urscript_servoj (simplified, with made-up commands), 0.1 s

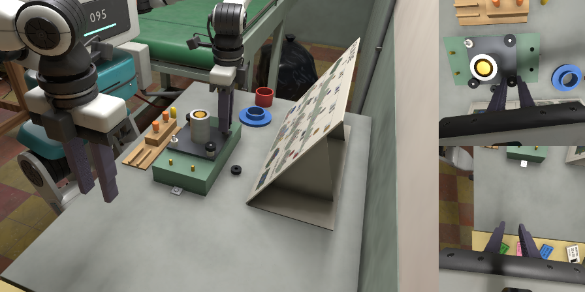R joints 133 51 -124 93 -65 91 114, 469 -321 188, 0 0 -100, 99 17 0, 35. L joints 102 23 -98 93 -79 87 -95, 464 73 91, 0 0 -100, -29 96 0, 24. Torso joints 328. Base. Camera 836 -555 577, -42 68 -61, 84 54 2
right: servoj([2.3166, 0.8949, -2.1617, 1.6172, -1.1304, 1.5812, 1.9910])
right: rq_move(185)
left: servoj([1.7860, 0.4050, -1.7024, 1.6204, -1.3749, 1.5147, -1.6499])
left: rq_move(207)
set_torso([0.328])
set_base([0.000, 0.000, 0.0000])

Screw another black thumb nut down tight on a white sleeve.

right: servoj([2.3157, 0.8939, -2.1615, 1.6159, -1.1300, 1.5812, 1.9909])
left: servoj([1.7761, 0.4058, -1.6904, 1.6153, -1.3833, 1.5240, -1.8101])
left: rq_move(255)
